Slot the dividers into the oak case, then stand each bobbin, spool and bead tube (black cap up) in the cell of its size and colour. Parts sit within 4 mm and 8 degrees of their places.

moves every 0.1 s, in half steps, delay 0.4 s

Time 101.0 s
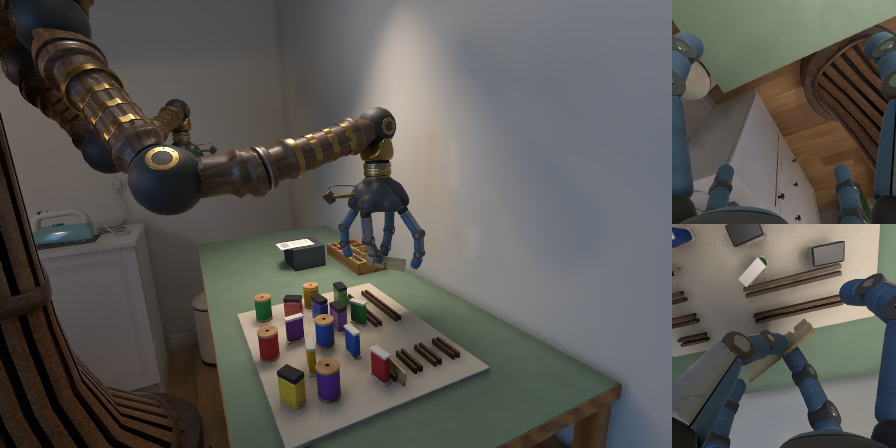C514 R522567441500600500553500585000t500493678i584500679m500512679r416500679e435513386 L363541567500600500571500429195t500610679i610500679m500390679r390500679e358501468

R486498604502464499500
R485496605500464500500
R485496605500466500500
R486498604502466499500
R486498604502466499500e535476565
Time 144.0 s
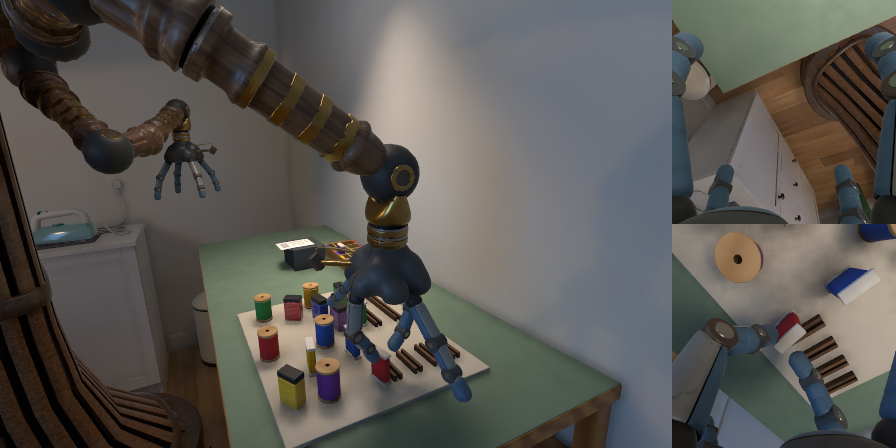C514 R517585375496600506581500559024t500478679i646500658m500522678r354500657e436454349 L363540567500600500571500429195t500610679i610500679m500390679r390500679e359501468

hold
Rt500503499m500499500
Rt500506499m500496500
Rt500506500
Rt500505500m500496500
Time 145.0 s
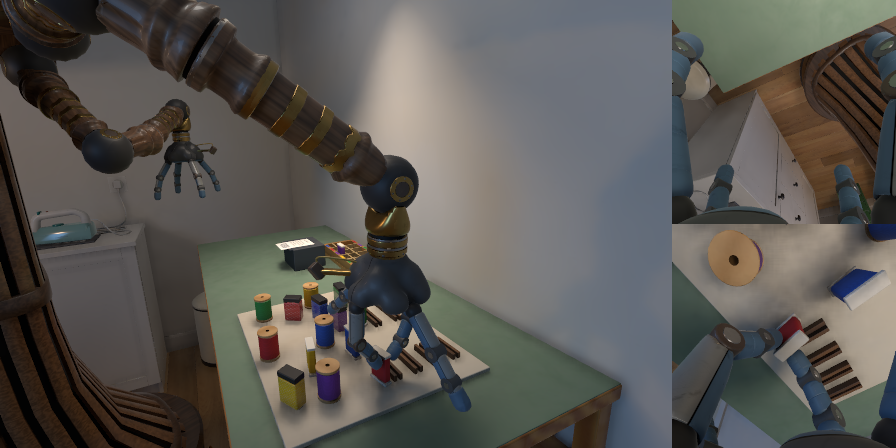C514 R517588375496600506581500559012t500485679i646500658m500517679r354500657e437456350 L363541567500600500571500429195t500610679i610500679m500390679r390500679e358501468

R498486501t500504497i493500506r508500507
R498468501t500506498i492500506r508500506
R497450499i492500506m500493497r508500506
R497442499i492500506r507500505
R496438500i492500505r508500505e498464494
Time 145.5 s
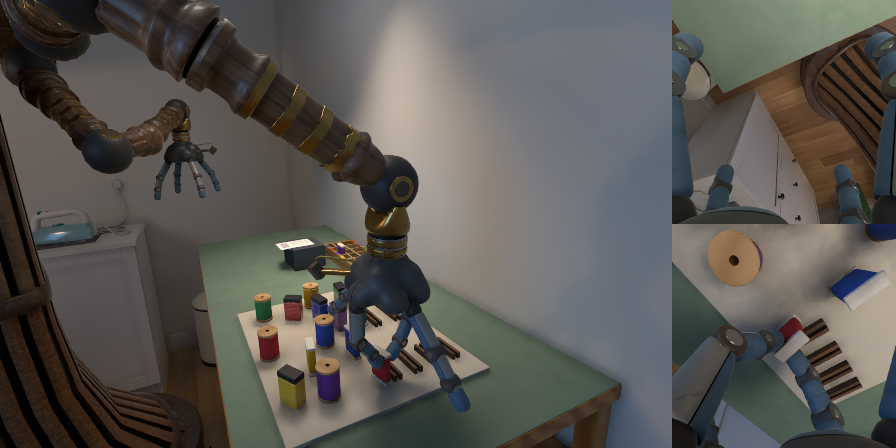C514 R517588375496600506581500559010t500486678i643500660m500516678r357500660e436456350 L363541567500600500571500429195t500610679i610500679m500390679r390500679e358501468

R497438499i492500505r508500505e503460498
R498438504
R496438512501502502500i494500503r506500504
R494446542
R489458576499502503500e525470520
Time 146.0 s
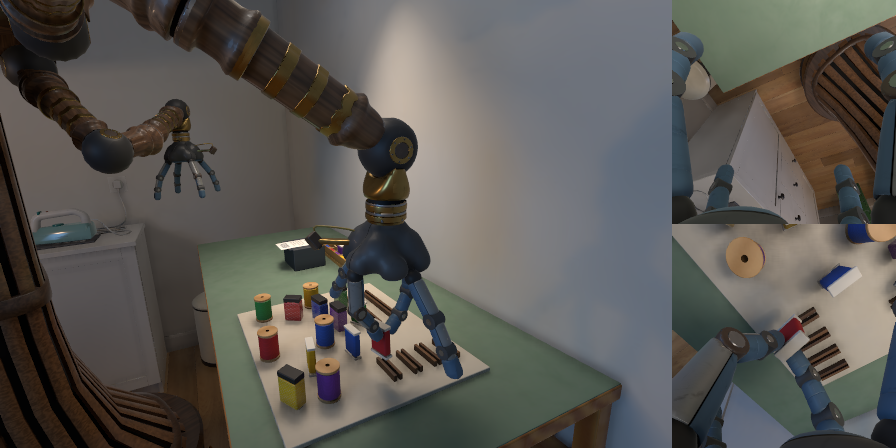C514 R517574375497600506581499559009t500487679i631500669m500516679r369500669e435447347 L362540567500600500571500429195t500610679i610500679m500390679r390500679e358501468

R487476599499504506500e537478531
R487488606500504504500e542494535
R487496609500504504500e540500536
R487498606500504504500e543502541
R486498604500504504500e545508545
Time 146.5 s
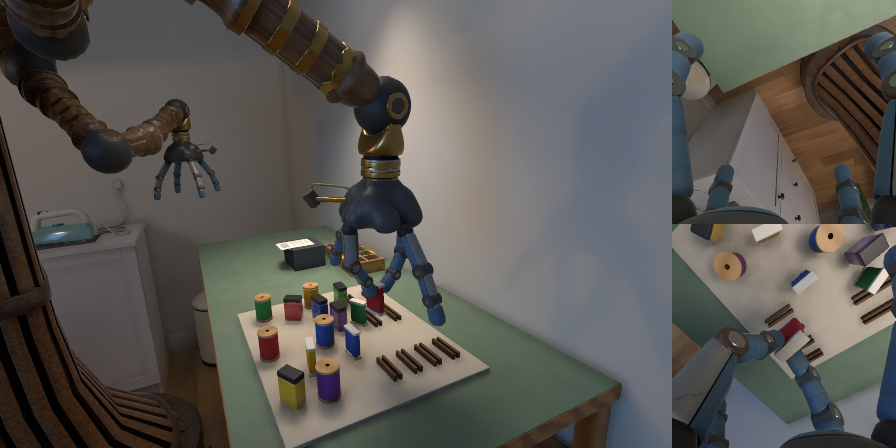C514 R515560390495600505583501556009t500487679i624500673m500516679r376500673e437435349 L362540567500600500571500429195t500610679i610500679m500390679r390500679e358501468

R485498605500506504500e544510546
R486496607502506503500e543506548
R488496607502504503500e544506553
R487496606500504504500
R486498607500504504500
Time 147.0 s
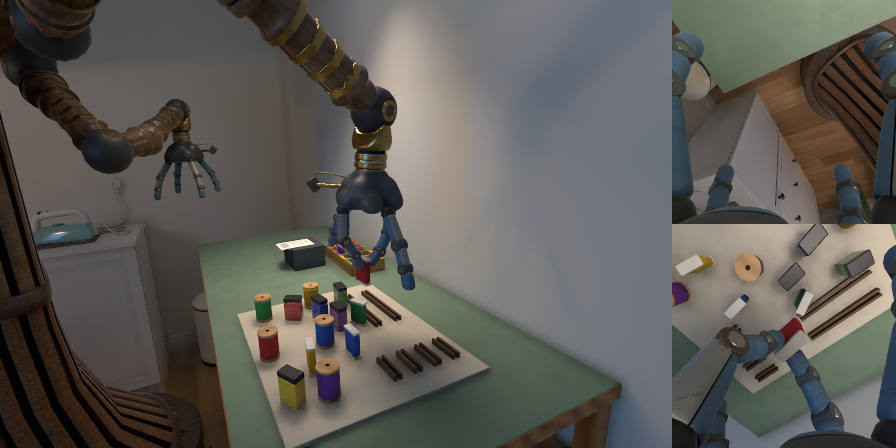C514 R512560420491599505585505552009t500487679i623500673m500516679r376500673e449434361 L363540567500600500571500429195t500610679i610500679m500390679r390500679e358501468

R487498606500504504500
R487498606e542510568
R486498607501504502500 Le498496497
R486496607500504504500
R487496606500504504500
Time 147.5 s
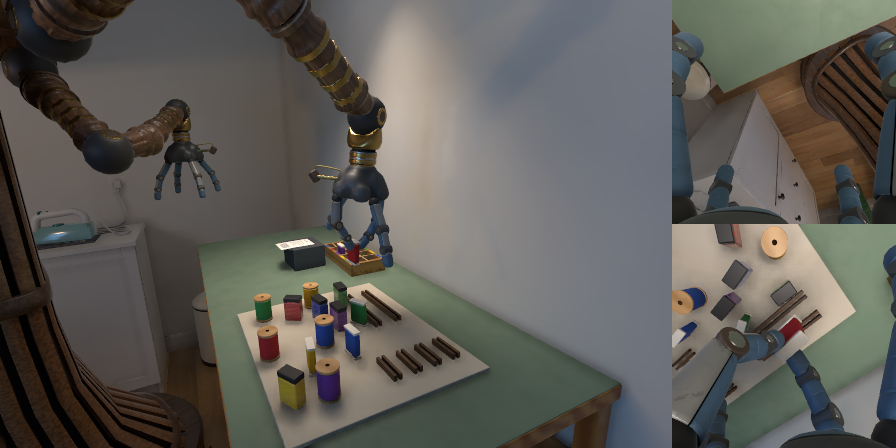C514 R509560449487599506587509549009t500487679i623500673m500516679r376500673e460436376 L363540567500600500571500429195t500610679i610500679m500390679r390500679e359501468

R486500604500504504500
R487496606499504503500
R486498607501506502500e527518583
R486498607501506502500e523516587 Le501502502
R487496606499504503500e520520590
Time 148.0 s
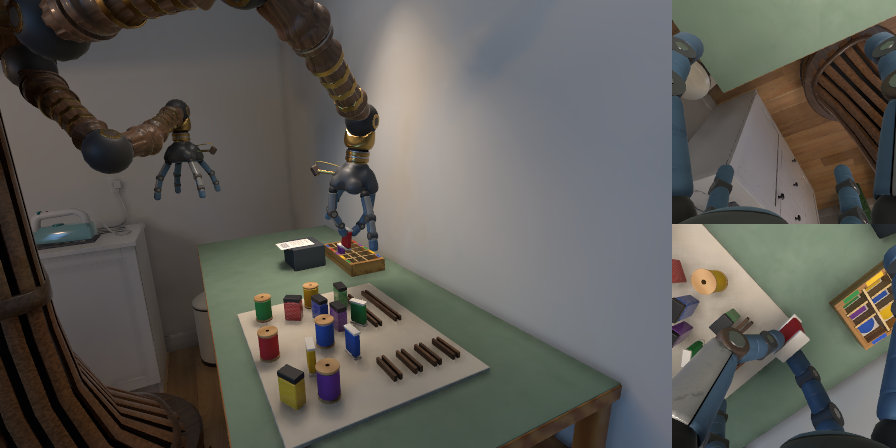C514 R505560479483598506588512545009t500487679i623500673m500516679r376500673e470439396 L362541567500600500571500429195t500610679i610500679m500390679r390500679e358501468

R487496606499504503500e515524590
R486498607500504504500e511528591
R487500606501504502500e507526593
R486504604501504502500e503526598
R486520590501504502500e498534589
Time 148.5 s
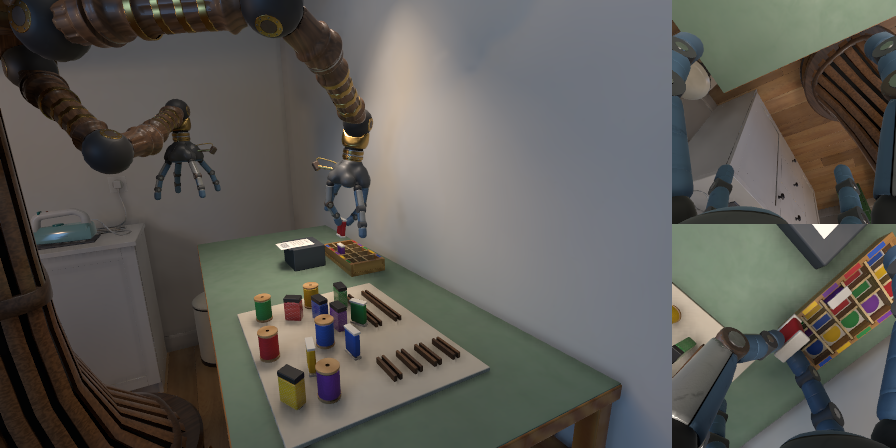C514 R503560505481598506590515542009t500487679i623500673m500516679r376500673e475442415 L362540567500600500571500429195t500610679i610500679m500390679r390500679e358501468

R491538570501504502500e493548574
R492546539
R496540512
R501524497501500497500
R498508497
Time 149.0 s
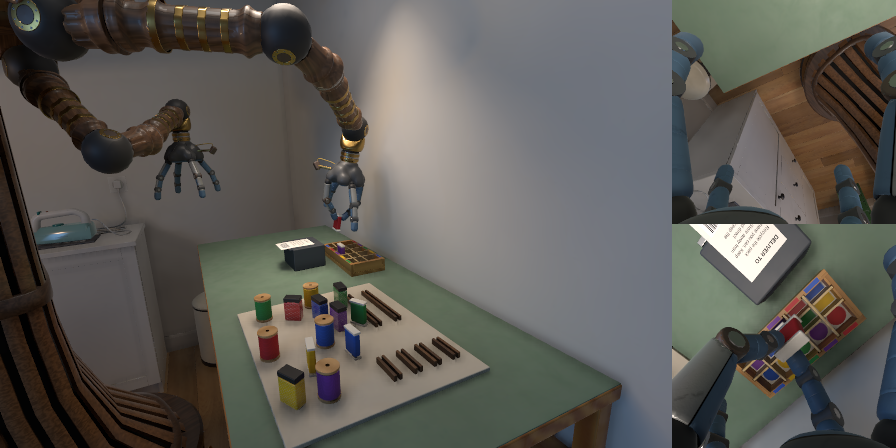C514 R499564533477597506591519538009t500487679i623500673m500516679r376500673e476449440 L362541567500600500571500429195t500610679i610500679m500390679r390500679e358501468

hold
hold
R496512500499500503500
R494528499500500504500
R496536500500500504500
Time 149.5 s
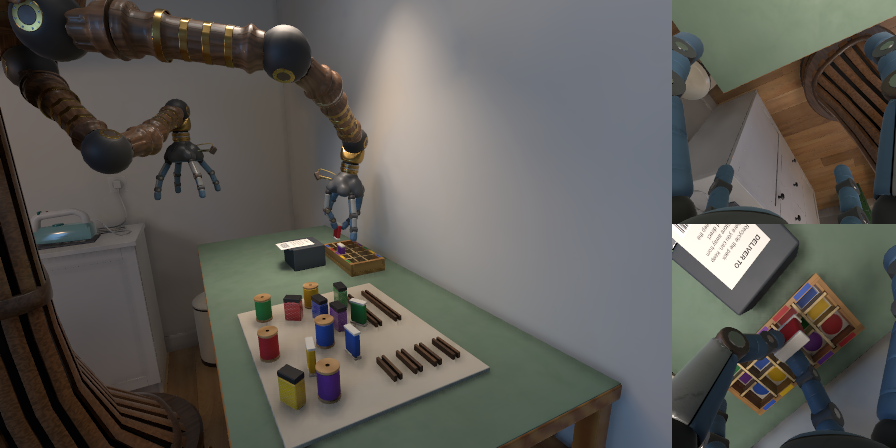C514 R499571536477597506591519537009t500487679i623500673m500516679r376500673e475456446 L363540567500600500571500429195t500610679i610500679m500390679r390500679e358501467

R497534499
R499522498e495516518
R502510496
R503502498
R501504497501500497500
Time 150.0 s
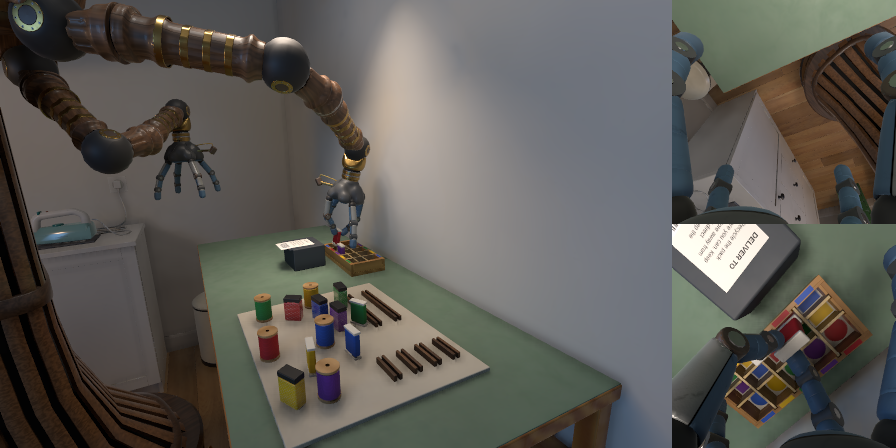C514 R499578536474596506590522538009t500487679i623500673m500516679r376500673e474461448 L363541567500600500571500429195t500610679i610500679m500390679r390500679e358501468

R497504499500500493500
R490504499500500488500
R484508501500500481500
R478512500501500476500
R481514500500500478500
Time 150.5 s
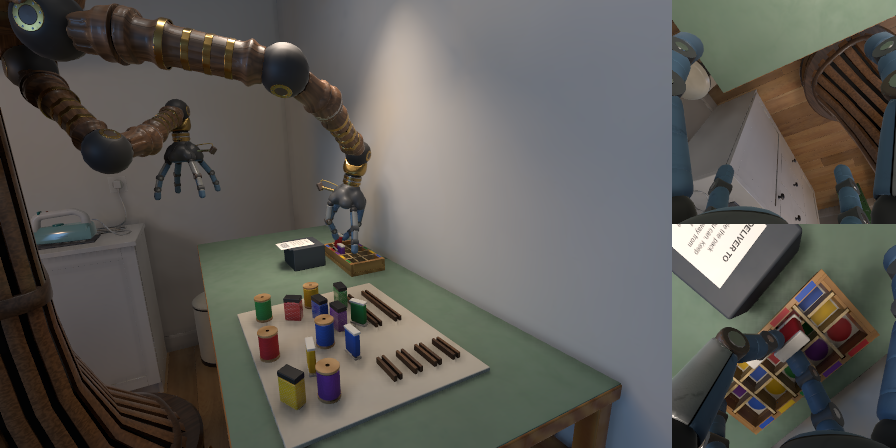C514 R500581535476597507591520537009t500487679i623500673m500516679r376500673e473463449 L362541567500600500571500429195t500610679i610500679m500390679r390500679e358501468

R486514500499500484500
R491512501
R497510499501500497500
hold
hold
